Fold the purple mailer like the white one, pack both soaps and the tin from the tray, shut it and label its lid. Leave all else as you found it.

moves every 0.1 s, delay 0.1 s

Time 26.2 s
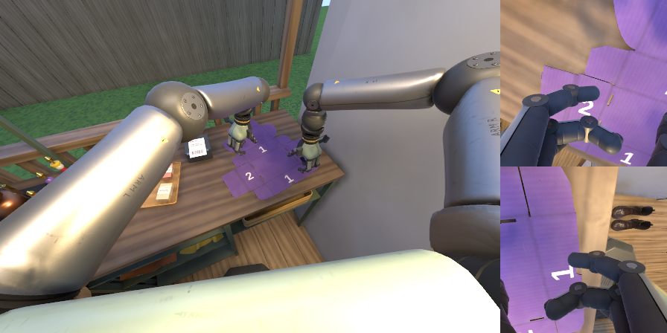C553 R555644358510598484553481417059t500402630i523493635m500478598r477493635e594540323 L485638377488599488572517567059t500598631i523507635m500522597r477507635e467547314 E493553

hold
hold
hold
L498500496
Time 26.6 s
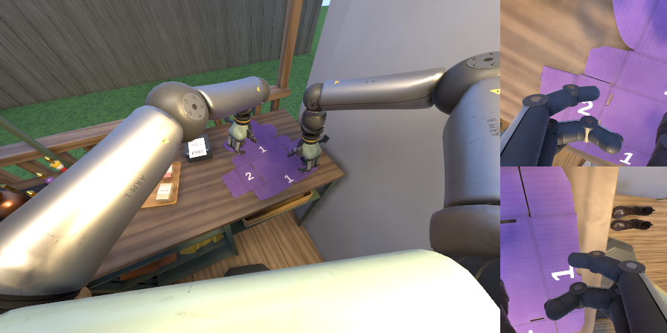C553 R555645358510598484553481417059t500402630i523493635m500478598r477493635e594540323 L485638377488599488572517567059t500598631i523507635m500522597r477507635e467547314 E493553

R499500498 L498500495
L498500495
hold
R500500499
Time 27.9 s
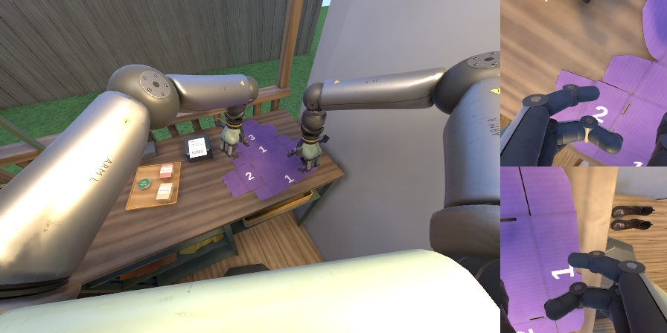C553 R555644358510598484553481417059t500402630i523493635m500478598r477493635e594540323 L478638372487598487568519571059t500598631i523507635m500522597r477507635e455542317 E493553

hold
hold
L500501498
hold
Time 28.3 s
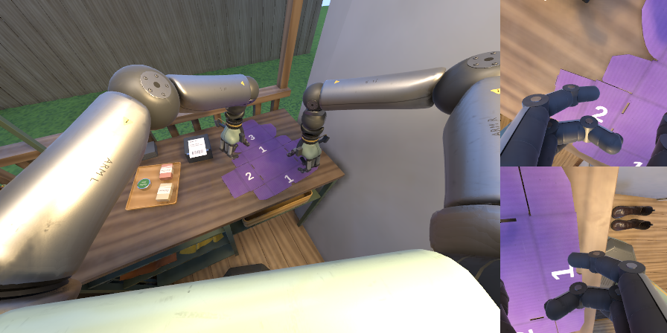C553 R555644358510598484553481417059t500402630i523493635m500478598r477493635e594540323 L478638372487598486568519571059t500598631i523507635m500522597r477507635e455542317 E493553

hold
hold
R503517500 L505519501502500502500
R505533501500501500500 L509538504504500504500
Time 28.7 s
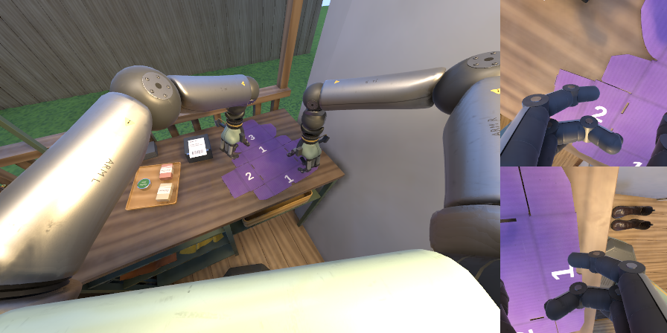C553 R555645358510598484553481417059t500402630i523493635m500478598r477493635e594540323 L478639372487598487568519571059t500598631i523507635m500522597r477507635e455542317 E493553

R506535502 L511543504505500505500
R505528502 L509538504505500504500
R502520499 L505529500
R501514496 L500520497
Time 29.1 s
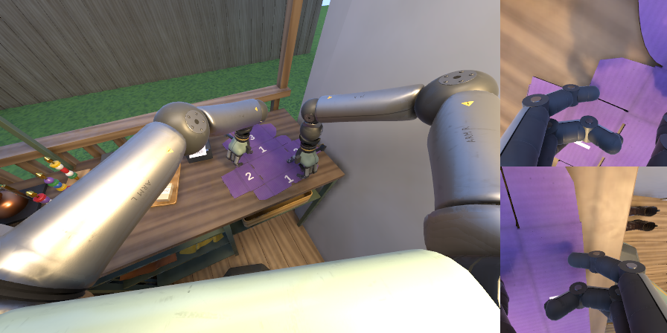C553 R557659358510598483552481417059t500402630i523493635m500478598r477493635e592548325 L482657374481598493567519572059t500598631i523507635m500522597r477507635e465556315 E493553

R500510496 L496514496501500500500
R501509496t500502503 L496511496
R502508496t500509508 L498506497
R501506498t500514511 L498504498t500498502
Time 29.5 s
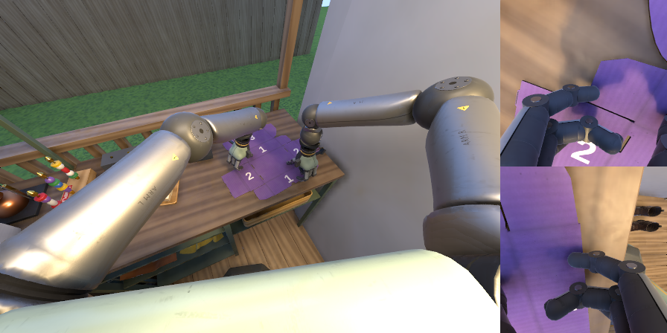C553 R557662358509599486552483416061t500399628i523493635m500478598r477493635e594550325 L482662375481598494567517572060t500599630i523507635m500522597r477507635e466562315 E493553

Rt500520515 L498504498499500501500t500497503
Rt500518513 Lt500496504
Rt500512509 Lt500495504
R502507493t500506505 L497503496498500502500
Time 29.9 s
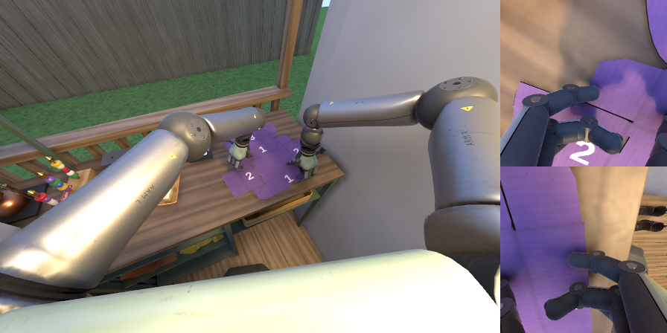C553 R557661359508599488552485416055t500405633i523493635m500478598r477493635e595550325 L482662375482598495567516572059t500598631i523507635m500522597r477507635e465561316 E493553

R495507485496502498500t500499500 L490503494497503502500t500497502
R487507477495504498500t500494495 L484503492497507501500t500500499e487497505
R483506473495504498500t500490491 L480503491497508501500t500501499e482498506
R481505473495504498500t500490490e488499505 L479503490497509501500t500499501e482497505
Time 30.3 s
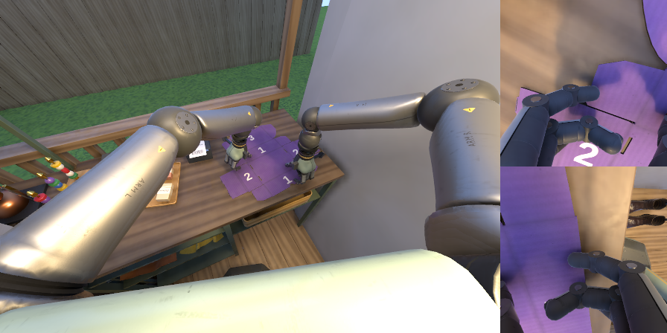C553 R553662354507599487547485413060t500400629i523493635m500478598r477493635e595551324 L478662374482598496572516567060t500599630i523507635m500522597r477507635e460560316 E493553

R481504474496504498500t500494494 L481502490497509501500t500494506e483496504
R480502475497505498500 L481501491497509501500t500486511e484497504
R480501476498505499500t500504505 L482501492497510501500t500483513
R480501478498505500500t500514513 L483502493497510501500t500480514
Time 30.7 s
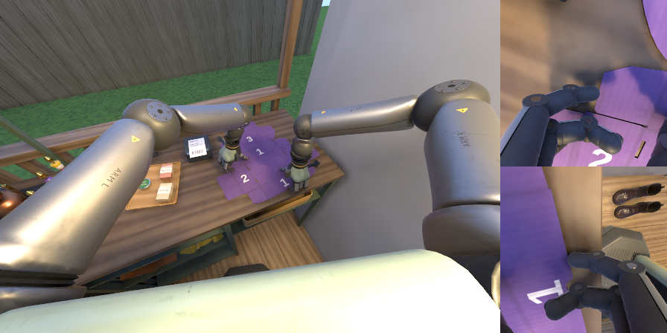C553 R545663343507598484540482410069t500391620i523493635m500478598r477493635e594552325 L471662372482598496581517556060t500600630i523507635m500522597r477507635e450557319 E493553

R481502478499505500500t500520518 L483503492497509501500t500484512
R481503477499505500500t500520517 L482504492497509502500t500488508
R482503476498505499500t500519516 L482505493497510502500t500493505
R482504475497505499500t500521516 L482505493497510503500t500500501e493500500
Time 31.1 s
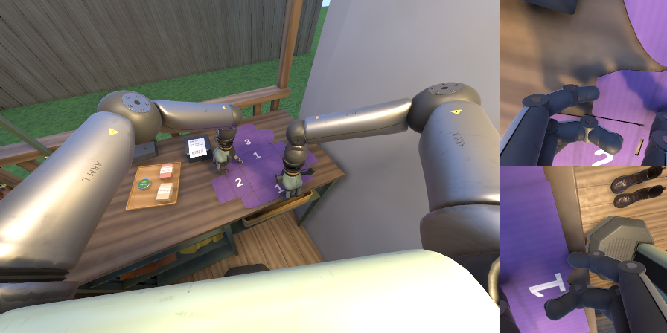C553 R536662335505599485533485407061t500400629i523493635m500478598r477493635e592553326 L466661371484599497589516544054t500594635i523507635m500522597r477507635e441554320 E493553

R482506474496505499500t500517512 L482505493497509503500t500506496e492503500
R482507474495505499500t500509507 L484505493497509503500t500508493e494501500
R481507475495505499500t500503502 L485504494497509503500t500511490
R481507475495505499500t500497498 L487503494497509502500t500509491
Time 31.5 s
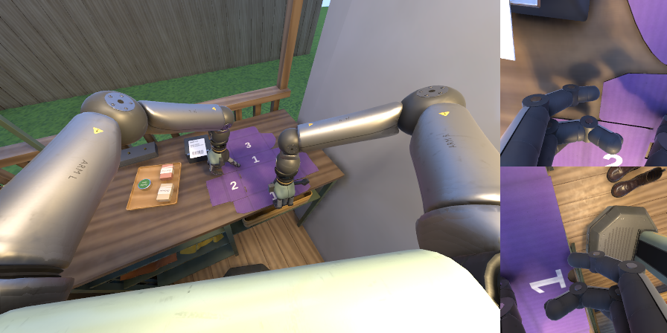C553 R528662326503599486524486404056t500404633i523493635m500478598r477493635e589555327 L459662369483599497594517531062t500601628i523507635m500522597r477507635e434553320 E493553

R480506476494504499500t500492493 L488502494497510501500
R481505477495504499500t500493493 L489501495498509501500t500502497
R488504485t500496496e487499504 L493499497499506501500t500496504e495498500
Rt500501501 Lt500489510
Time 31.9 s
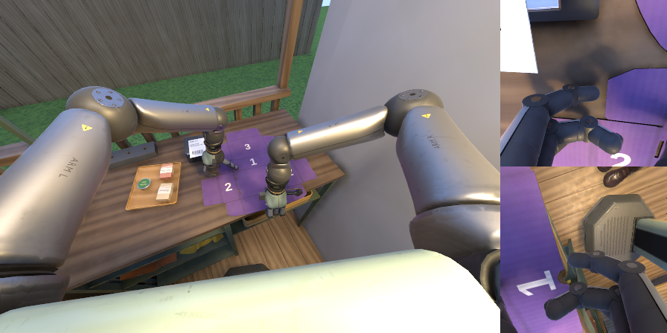C553 R520663317503599484516484403066t500394623i523493635m500478598r477493635e583558329 L454662366482598496597518518068t500607622i523507635m500522597r477507635e430551319 E493553

Rt500507507
Rt500513513 Lt500486513
Rt500519517 L500502499t500487511
R501505498t500519516 L499505499t500485512
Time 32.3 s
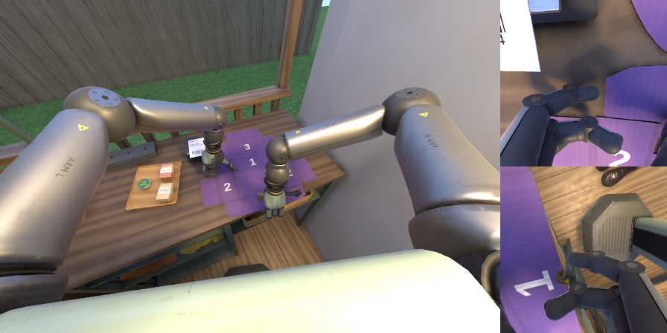C553 R519662317503599483516483403066t500395624i523493635m500478598r477493635e581558330 L454662367483598497597518516062t500601629i523507635m500522597r477507635e429552319 E493553

R501508497t500521517 L498507498t500482513
Rt500520515 Lt500486510
L496507498t500491507
Rt500518513 Lt500496504
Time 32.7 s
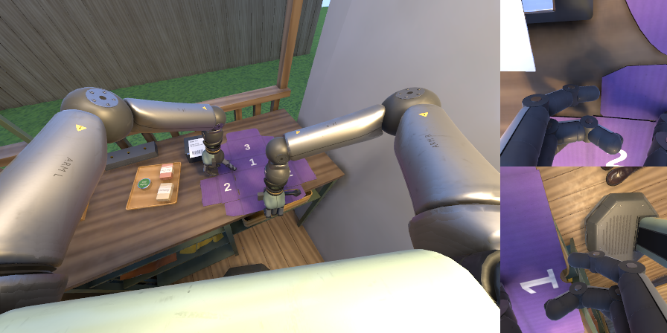C553 R519662318502599487516486402060t500400629i523493635m500478598r477493635e581558330 L455662367485599497597515516058t500597632i523507635m500522597r477507635e428552319 E493553

Rt500515512 Lt500498502
R501508493t500512510 Lt500499501
R493507487493502499500t500510508 L492505497499502504500t500501499
R483507479493504499500t500508507 L488505495500504504500t500502499
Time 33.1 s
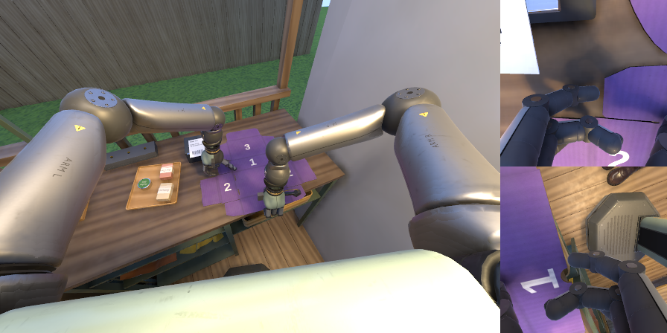C553 R518662318502599487515487402060t500400629i523493635m500478598r477493635e581558330 L454662367485599497598516516062t500601628i523507635m500522597r477507635e427552319 E493553

R478507477494504499500t500507506 L486504494500505504500
R478507479494504499500t500507506 L487503494499505503500t500497503e496500499
R487507486 L491503495499504503500t500494506
R496506494494500500500t500507507 Lt500490509
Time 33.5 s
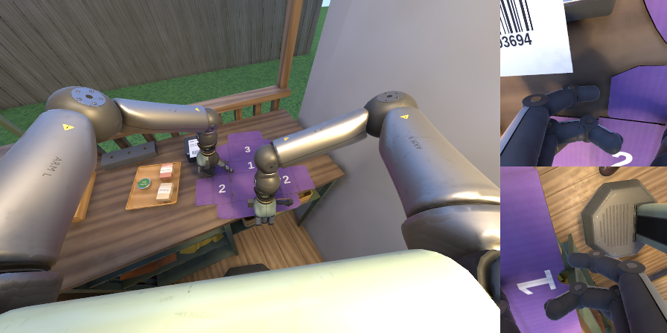C553 R509663310501599486507486401064t500397626i523493635m500478598r477493635e574561332 L449662365483599498598517509065t500605625i523507635m500522597r477507635e423551319 E493553

Rt500510509 Lt500485513
Rt500512511 Lt500481515
Rt500513511 L499504498t500481515
R503502496496498499500t500514512 L499500498t500482514
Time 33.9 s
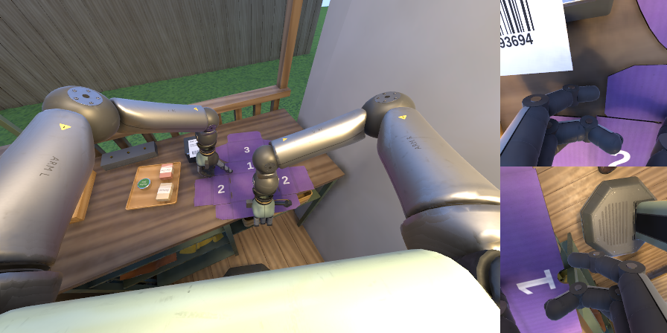C553 R508662310500599486506486401063t500398627i523493635m500478598r477493635e573561332 L449662365484599499598516508061t500601629i523507635m500522597r477507635e422551318 E493553

R505498494498498500500 L502496499499499503500t500485512
R511500495504497500500 L513495502500497503500t500491506
R517504497510497501500t500508506 L525495505500496503500t500503498
R520506499514497502500t500499500 L533497507500495503500t500513489
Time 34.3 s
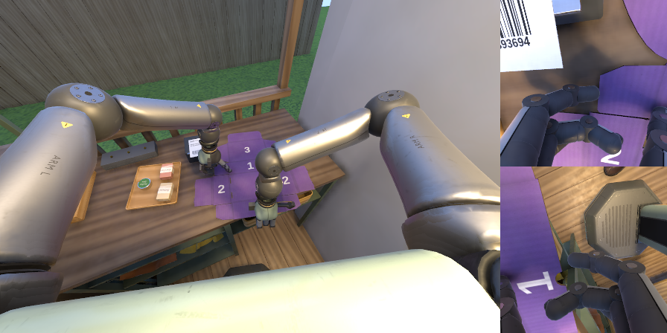C553 R512662308501600493510493401053t500407635i523493635m500478598r477493635e575560332 L453659366483599498598517510049t500588639i523507635m500522597r477507635e425550318 E493553

R521507500516497502500t500491493e509496498 L535499507500495502500t500515487
R519508501517496502500t500492494 L525504505500496501500t500507494
R515510502516497502500t500495496 L511509502500498499500
R509516507513498501500t500499499 L501512499501499497500t500499502
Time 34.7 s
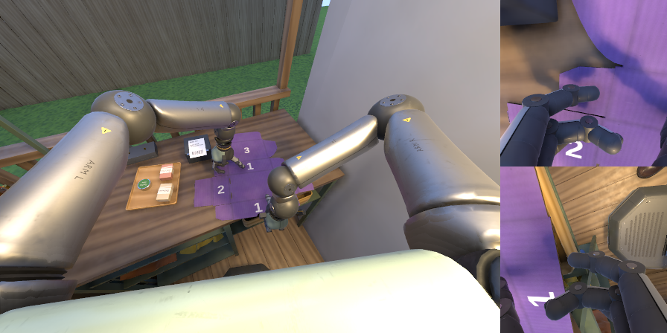C553 R519665309497599517515517403057t500403632i523493635m500478598r477493635e577562331 L465660369482598496597519516061t500600628i523507635m500522597r477507635e438553319 E493553

R502520514510499501500 L497510499501500496500
R498515520506500501500 L495509498501500496500t500495504
R498506523t500499499 L495510498501500496500t500492507
R498490515 Lt500490508
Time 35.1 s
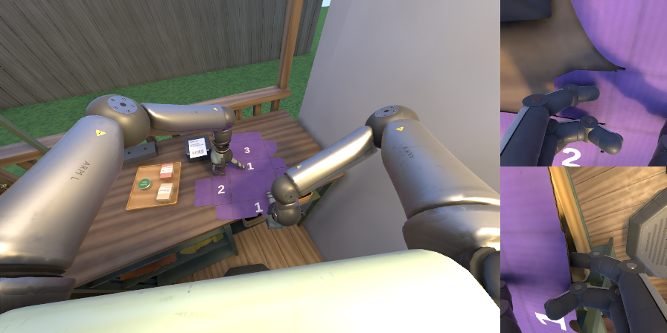C553 R520671316495596528515529405058t500403632i523493635m500478597r477493635e579568330 L464664369488599498598512517062t500602628i523507635m500522597r477507635e435556320 E493553

R498477508499500500500 L499506497t500489509
R499467503496500500500e504465501 Lt500488510
R500462504496500499500r500499500
R499458509496500499500i500499499r500498499
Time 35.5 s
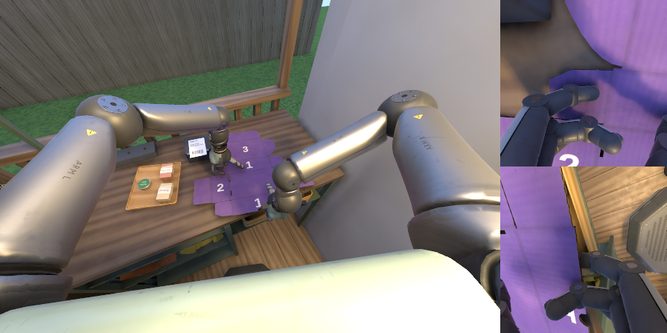C553 R520659320495597526515526405059t500402631i523494635m500478597r477494635e581559330 L464663370492600499598508517059t500599630i523507635m500522597r477507635e431555319 E493553

R498456513495500499500i500498499r500497498 Lt500493505
R497458517495500499500r500496497e512460493 Lt500498502
R496460522495500499500i500497498r500496496e507453491 Lt500502498
R496463526495500500500e505458489 Lt500503498
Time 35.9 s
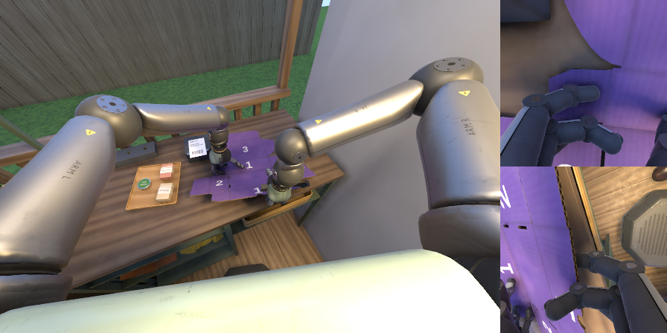C553 R519641326497598519516519403059t500402630i523493635m500478597r477493635e585544328 L464664370492600499598508517060t500599630i523507635m500522597r477507634e430556319 E493553

R495465529495500500500r500497496e505469490
R495468532496500500500i500499499r500498497 Lt500499501r500496503
R496474530496500499500i500501500r500499499e498490498 Lt500496504r500493505
R499495506499500500500i500502501r500500501 Lt500495505r500490507
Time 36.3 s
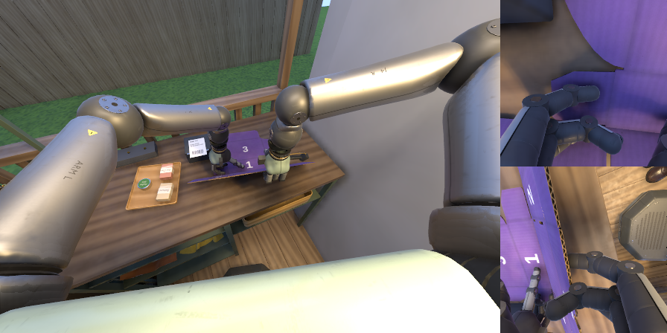C553 R517626340498599512516512402059t500402630i523491633m500478597r477492633e587530325 L463664370491600498598509517063t500602627i523507635m500522597r477510632e431556319 E493553

R503518480503500500500r500501502 Lt500493506r500488508
R506529469504500500500r500501503
R506532470504500501500
R505534474505500501500
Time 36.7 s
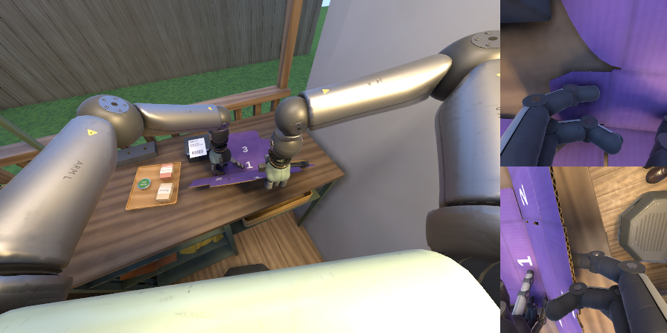C553 R518633333498599515516515402059t500401630i523493634m500478597r477494636e586534326 L464664370491600499598509517060t500599630i523507635m500522597r477505635e431555319 E493553

R505537476505500501500r500499499
R504538479504500501500i500499500r500499498e491521506
R503537482504500501500
R502530488503500500500 L500502497
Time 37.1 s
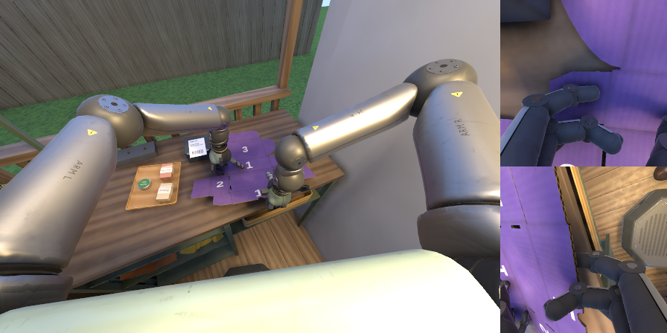C553 R519648323496598521516522404059t500401630i523493634m500478597r477493635e584545329 L464664370492600498598509517060t500599630i523507635m500522597r477504636e431555319 E493553

R502524493502500500500 L501497497
R501520496502500501500 L502489497t500500501r500506496
R501517496502500501500 L504482497t500502498r500511493
R502516496502500500500 L512481490t500502498r500508495
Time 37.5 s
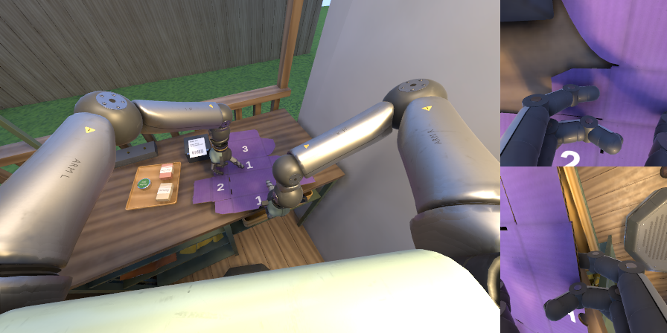C553 R520658320495597525516525404059t500401630i523493634m500478597r477493635e581554330 L465660369490599498598510517058t500597632i523507635m500522597r477503637e431554319 E493553

R501515497502500500500 L521488480r500502499
R501513498 L529497472
R502511498501500500500 L533505468
R502510499 L527513472
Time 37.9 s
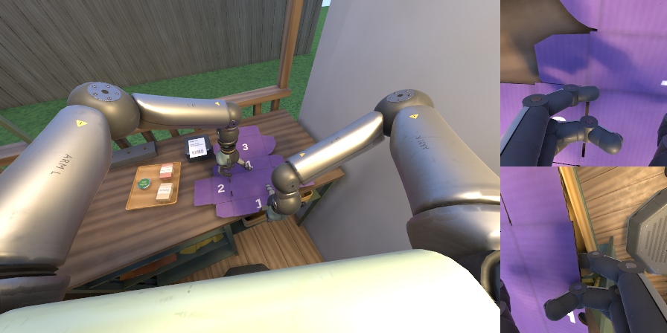C553 R520664319495596527516527405059t500401630i523493634m500478597r477493635e580559330 L474656360489599498598511517060t500599630i523507635m500522597r477508634e432550319 E493553

R501510499501500500500 L517518480
R500509499 L507518489
R500509499501500501500 L500516495
R500509500 L498512499t500499501
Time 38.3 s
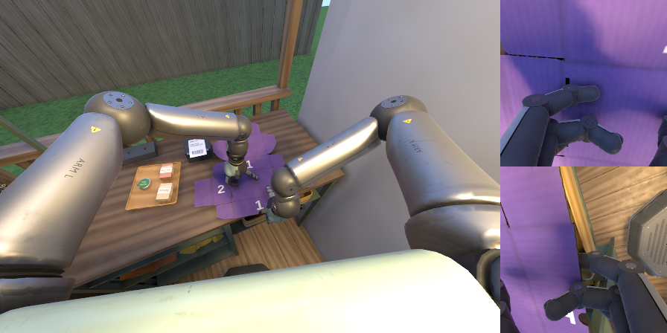C553 R520668319495596528516528405059t500401630i523493635m500478597r477493635e579562330 L480663353489599498598511517060t500599630i523507635m500522597r477508634e435554319 E493553

R501508500501500500500 L498511499t500495504
R501506499 L499510499t500489509
Lt500485512
Lt500485512r500498502
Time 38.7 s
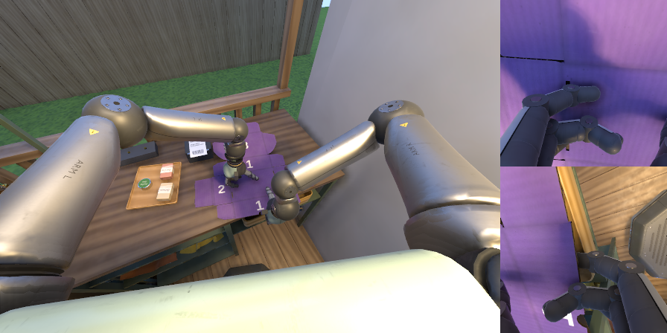C553 R520670319495596529516529406058t500401630i523493635m500478596r477493635e580565331 L480664353492600499598508517062t500601628i523507634m500522597r477508634e433556320 E493553

Rm500502503 Lt500483513i500499501r500497502
R501501501m500502504 Lt500482513r500497502
R503494504497498500500m500503505e507482499 L497509498t500485510r500497502
R504486507493496499500m500503505e514474498 Lt500491507r500499502
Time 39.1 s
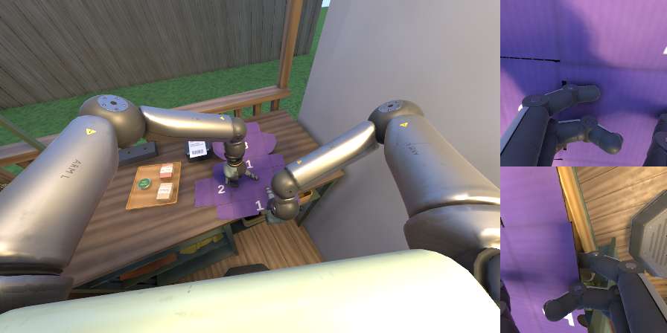C553 R520670320495596528516529406059t500401630i523493635m500479598r477493635e579565331 L481664354494600499598506516058t500597632i523507635m500522597r477506635e432555320 E493553

R503481507491497498500m500500501
R501480507490499498500i500500499m500499498
R499479509491500498500i500498498m500498497r500497498 Lt500501499r500501500
R498480511492500499500i500496496r500494496 Lt500504497
